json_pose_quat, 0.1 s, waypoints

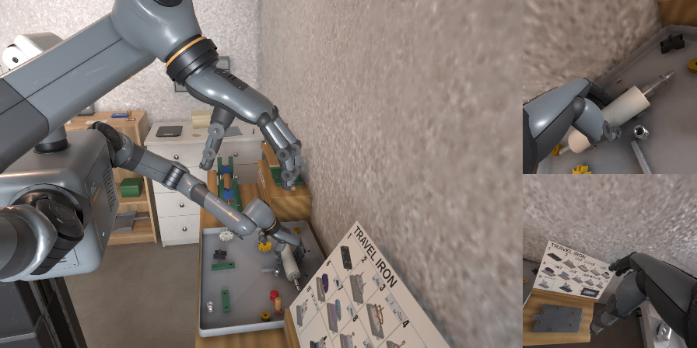R 413 -331 589, 0 0 -100, 91 -42 0, 96, tips 17 -13 122, 29 106 123, 6 107 125, -18 107 121. L 627 84 30, 0 0 -100, -100 8 0, 37, tips 17 -20 123, 26 -73 124, 6 -73 125, -15 -74 121. Base. Camera 340 -730 775, 20 88 -44, 97 -22 1
{"right": {"position": [0.413, -0.331, 0.589], "rotation": [0.002, -0.844, -0.537, 0.000], "gripper": 0.096, "thumb": [0.017, -0.013, 0.122], "index": [0.029, 0.106, 0.123], "middle": [0.006, 0.107, 0.125], "ring": [-0.018, 0.107, 0.121]}, "left": {"position": [0.627, 0.084, 0.030], "rotation": [0.001, 0.678, -0.735, 0.002], "gripper": 0.037, "thumb": [0.017, -0.020, 0.123], "index": [0.026, -0.073, 0.124], "middle": [0.006, -0.073, 0.125], "ring": [-0.015, -0.074, 0.121]}, "base": [0.000, 0.000, 0.000]}

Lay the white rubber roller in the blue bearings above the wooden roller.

{"right": {"position": [0.412, -0.331, 0.589]}, "left": {"position": [0.627, 0.084, 0.031], "gripper": 0.023, "thumb": [0.020, -0.052, 0.113], "index": [0.025, -0.056, 0.120], "middle": [0.006, -0.062, 0.121], "ring": [-0.015, -0.069, 0.120]}}
